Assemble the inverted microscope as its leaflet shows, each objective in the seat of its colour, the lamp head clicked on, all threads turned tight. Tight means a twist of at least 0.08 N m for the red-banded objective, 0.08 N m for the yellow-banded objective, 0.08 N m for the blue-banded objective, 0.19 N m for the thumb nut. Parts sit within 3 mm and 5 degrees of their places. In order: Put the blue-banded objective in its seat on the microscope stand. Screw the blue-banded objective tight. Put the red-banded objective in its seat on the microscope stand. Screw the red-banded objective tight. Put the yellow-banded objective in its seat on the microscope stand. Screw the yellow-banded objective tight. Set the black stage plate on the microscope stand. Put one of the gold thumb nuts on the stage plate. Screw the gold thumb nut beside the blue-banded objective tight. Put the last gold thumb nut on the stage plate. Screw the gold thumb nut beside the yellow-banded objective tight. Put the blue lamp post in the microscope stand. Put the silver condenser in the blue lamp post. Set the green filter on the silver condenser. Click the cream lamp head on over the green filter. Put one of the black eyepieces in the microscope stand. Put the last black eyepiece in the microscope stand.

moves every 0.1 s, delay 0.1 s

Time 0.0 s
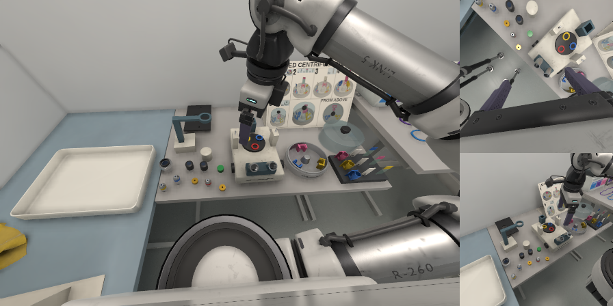C553 R511568329496599510543493590110e577539267 E496552

hold
E508500
E527499
E556498
E588496
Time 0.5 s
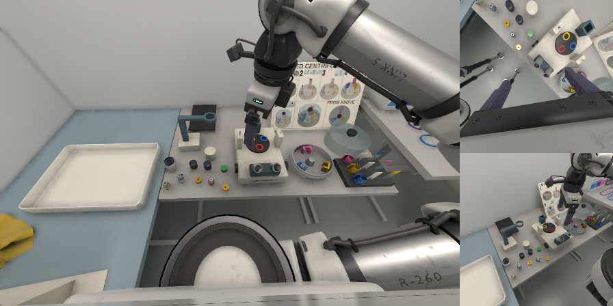C553 R516568328497599510548493587110e579539262 E500552

E616495
E639494
E653494
E658494
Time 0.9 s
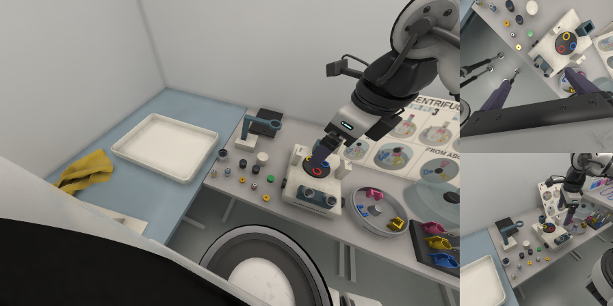C551 R565568301503599510588493546110e580540211 E533551

E653494
E640494
E618495
E589496
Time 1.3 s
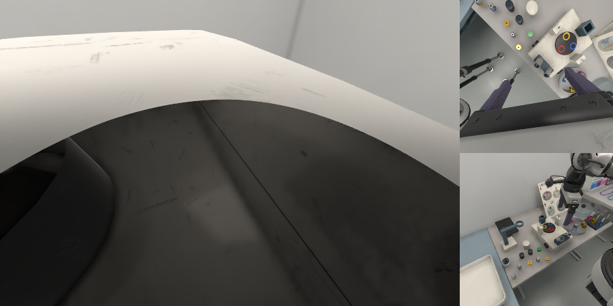C550 R591568248508599507599493486110e551540167 E569549

E555498
hold
hold
hold
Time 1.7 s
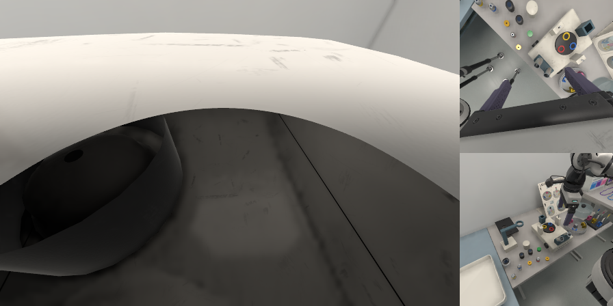C549 R592569231509599505594493468110e537540158 E580549

hold
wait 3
E486501
E458504
E426507
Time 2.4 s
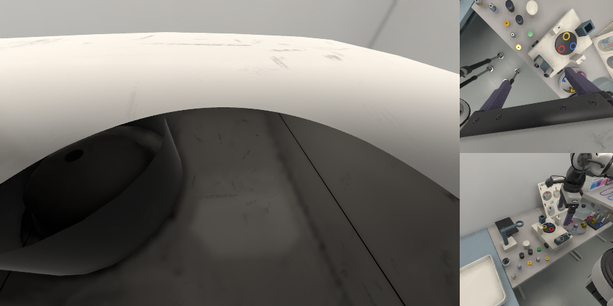C550 R592569236509599505596493472110e541540160 E577549

E406510
E406510
E428508
hold
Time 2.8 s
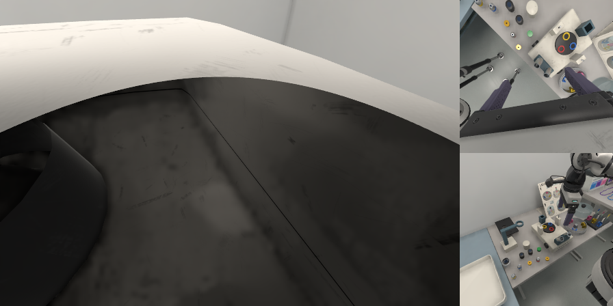C552 R586568268507599508600493506110e564540180 E557551

hold
hold
hold
hold
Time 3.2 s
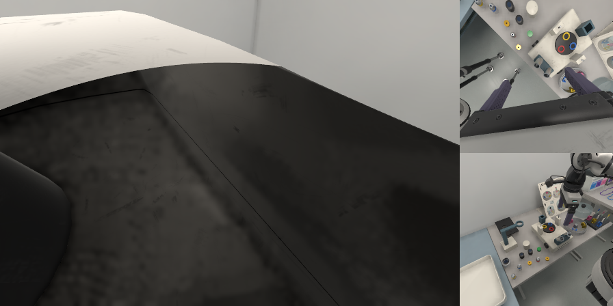C552 R582568277506599509598493516110e569539187 E552552

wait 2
R500498500
R500492500e500492500
R500485500e500484500
R500478500e500479500
R500474500e500477501
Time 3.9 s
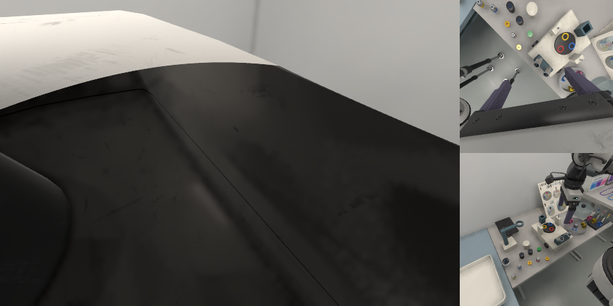C552 R582567277506599509598493516110e569539187 E552552

R500474500e500477501
R500479500e500479500
R500481500e500480500
R500481500e500480500
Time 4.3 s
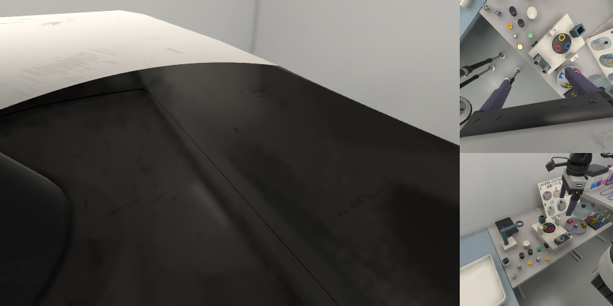C552 R582566277506599509598493516110e569538187 E552552

R500480500e500480500
R500483500e500481499
R500489500e500485498
hold
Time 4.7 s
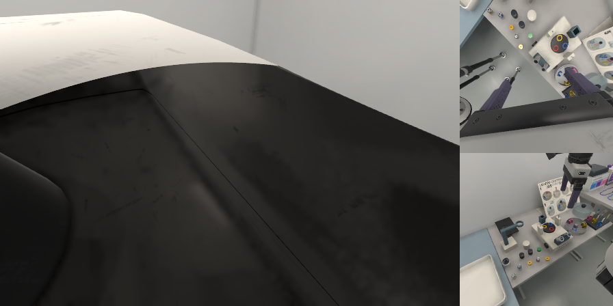C552 R582567277506599509598493516110e569538187 E552552

hold
hold
hold
hold
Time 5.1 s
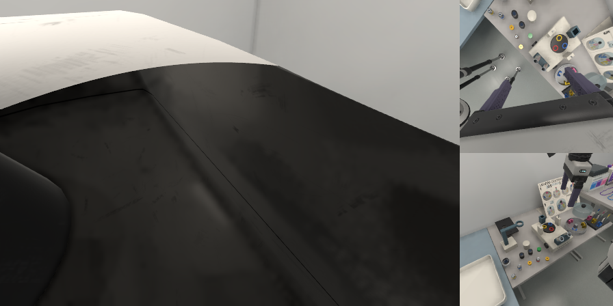C552 R582568277506599509598493516110e569539187 E552552

B500499502
B499496510
B498492524
B497487538
B497482550
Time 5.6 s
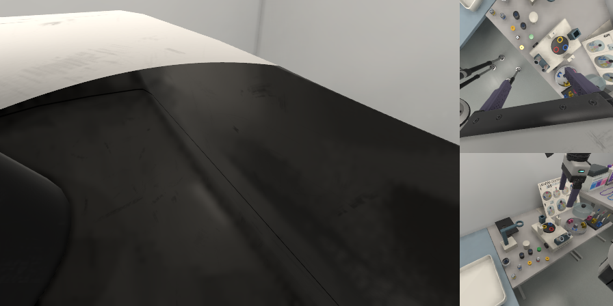C552 R582568277506599509598493516110e569539187 E552552

B497478559
B496476566
B496475570
B496475572
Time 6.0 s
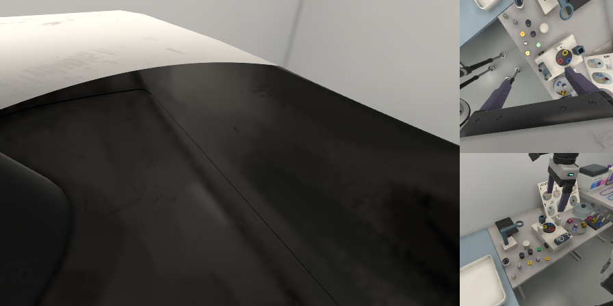C552 R582568277506599509598493516110e570539189 E552552

B496475570
B497476566
B497479558
B497483548
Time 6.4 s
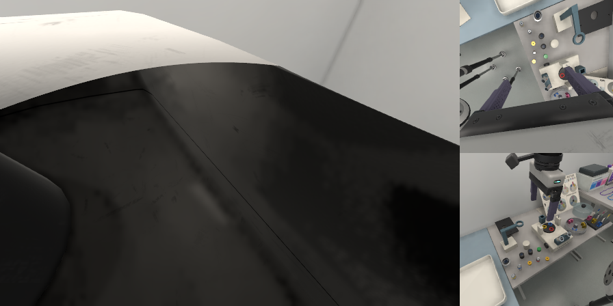C552 R582568277506599509598493516110e569539187 E552552

B498487536
B499492523
B499497510
hold
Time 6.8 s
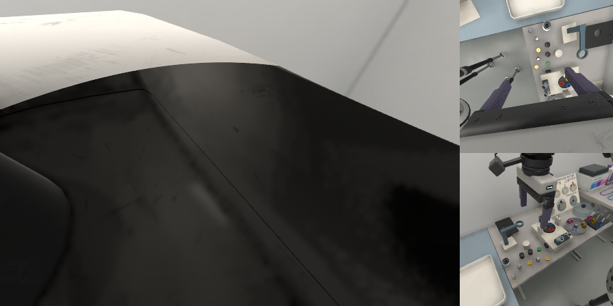C552 R582568277506599509598493516110e568539187 E552552

hold
hold
hold
E493499
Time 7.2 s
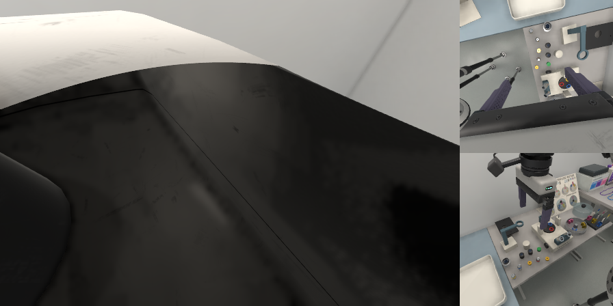C552 R582568277506599509598493516110e569539187 E552552

E473499
E442499
E409498
E380498
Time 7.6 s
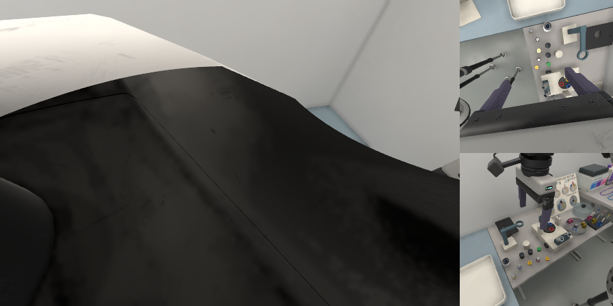C552 R578568285505599509596493526110e573539194 E546552

E360498
E352498
E355497
E370497
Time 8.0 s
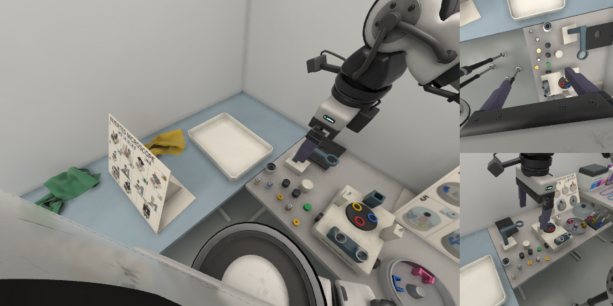C552 R539568320499599511568493573110e583540240 E514551

E395498
E429499
hold
hold
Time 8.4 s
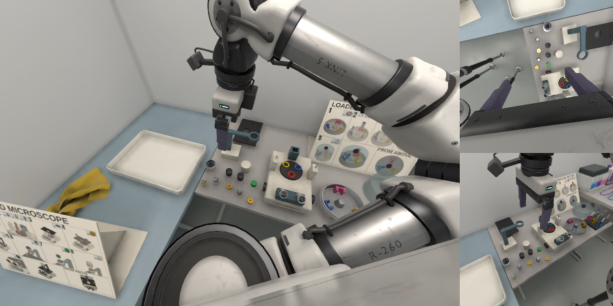C551 R493568330494599509526493596110e570540280 E486550

hold
hold
hold
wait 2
R497510502500500500460
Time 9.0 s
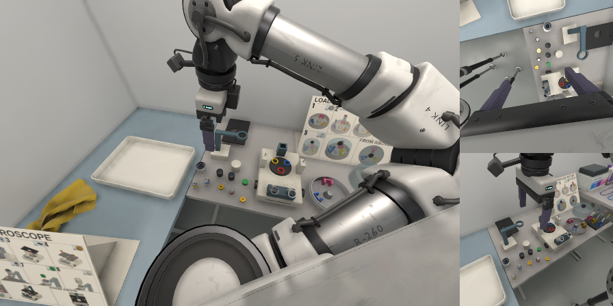C551 R488568330494599509520493598110e567540284 E483550

R495522505500499500460
R492536508499498499460
R489544511499498499500
R488548511499498499460
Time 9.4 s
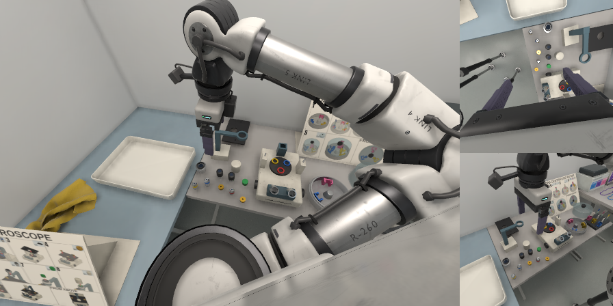C551 R486577332494600508519493598096e567543287 E483550

R488549511498497499462
R488549510498497499500
R489549510499497499500
R490549509499497499500
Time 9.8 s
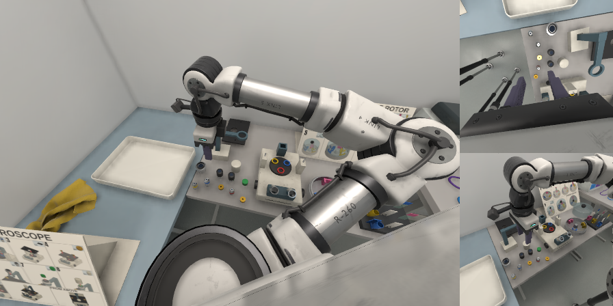C551 R481599336496600505515496599044e565550296 E483550

R490549509499497499500
R489548509499497499500
R489548509499498499500
R490549509499498499500
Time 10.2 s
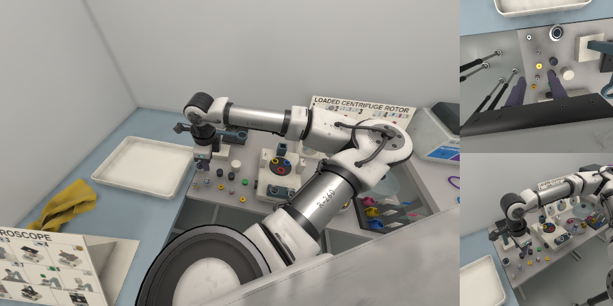C551 R475623340498600502510498600044e560560307 E483550

R491549508498498499500
R492543507499498499500
R494536506500498500500
R496525504500499500500
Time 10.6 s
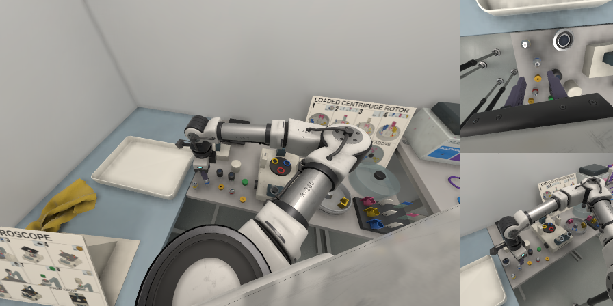C551 R472641343500600500507500600044e557567313 E483550

R497516502
R499508501
R500503500500500500500
hold
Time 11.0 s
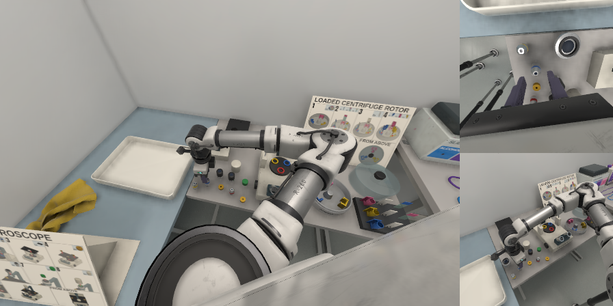C551 R471649344500600500506500600044e555572315 E483550

hold
R500505500
R500512499
R500518499
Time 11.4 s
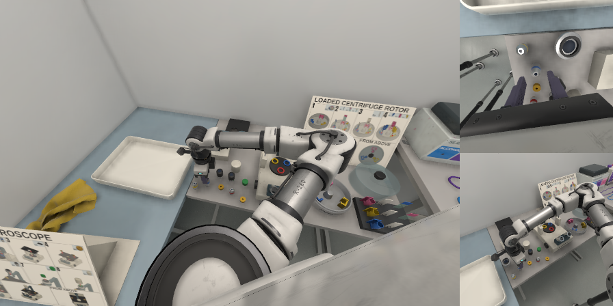C551 R471652344500600500506500600044e555573316 E483550

R500521500
R500519500
R500515499
R500511500
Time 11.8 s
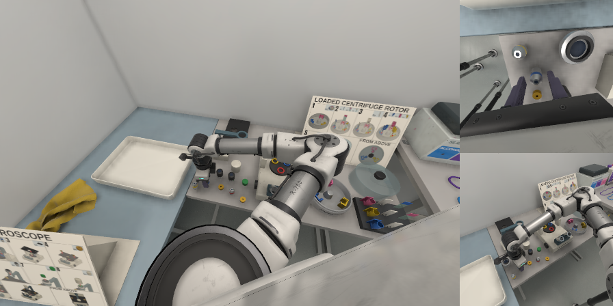C551 R471659344500600500506500600044e554576316 E483550

R500507500
R500503500
hold
hold
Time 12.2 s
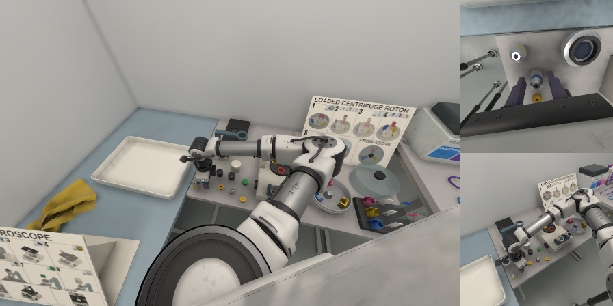C551 R471662344500600500506500600044e554578316 E483550

R500500500500499500460
R500500500500499500460
R500500500500500500460
R500500500500501500460
R500500500500500500473
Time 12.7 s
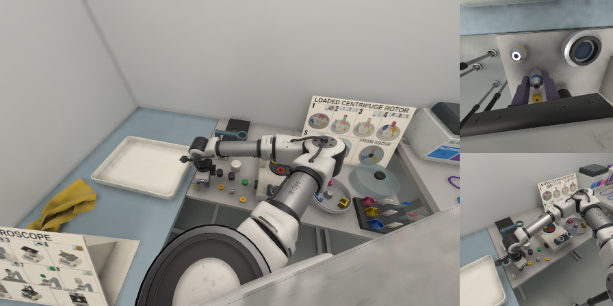C551 R471662344500600500505500600023e554578316 E483550

Re501504499
R500499500
R501492500
R503482501500498500500
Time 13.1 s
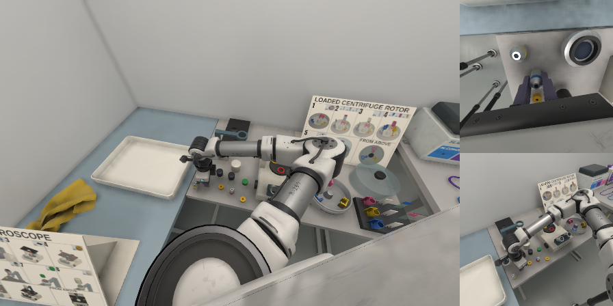C551 R471661344500600500505500600022e554579316 E483550

R512470502500495500500
R523462503500492500500
R533462504500490500500
R539466506500489500500
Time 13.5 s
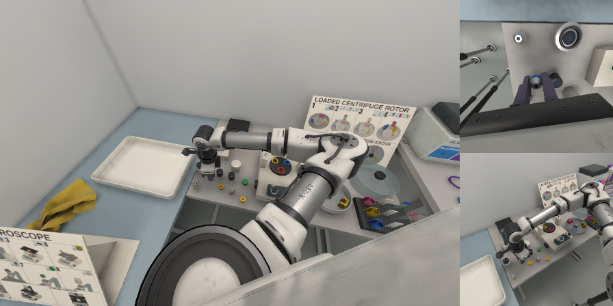C551 R480646345500600500494500600022e561568308 E483550

R542471507500488500500
R545474507500488499500
R547477507500487499500
R547478508500486500500
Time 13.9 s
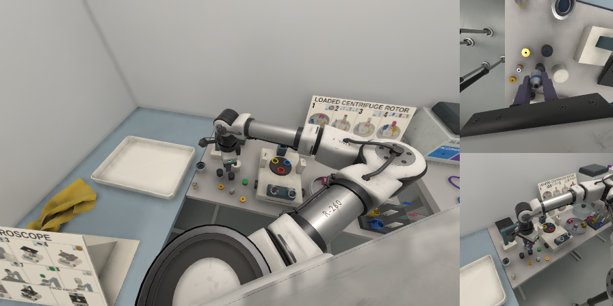C551 R499634348500600500476500597022e570561293 E483550

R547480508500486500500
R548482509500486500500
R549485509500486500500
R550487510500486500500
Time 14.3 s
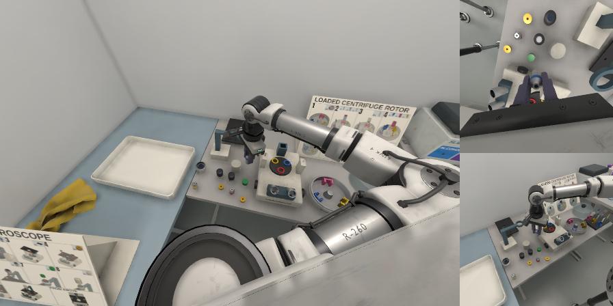C551 R518627352500600500459500591022e574560283 E483550

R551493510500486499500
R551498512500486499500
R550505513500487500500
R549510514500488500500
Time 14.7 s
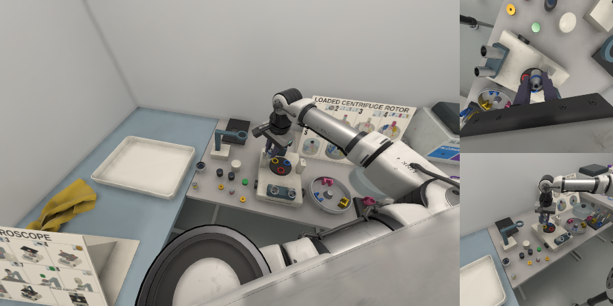C551 R540624356500600499441500581022e577561274 E483550

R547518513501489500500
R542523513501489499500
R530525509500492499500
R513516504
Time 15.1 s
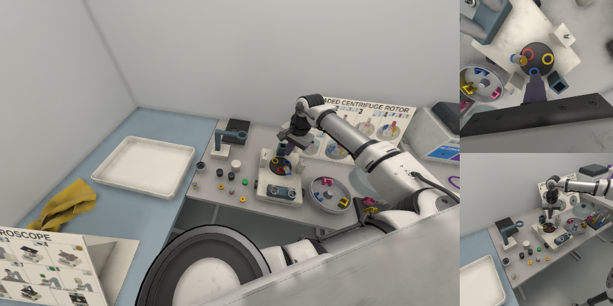C551 R560634362500600499428500569000e578568274 E483550

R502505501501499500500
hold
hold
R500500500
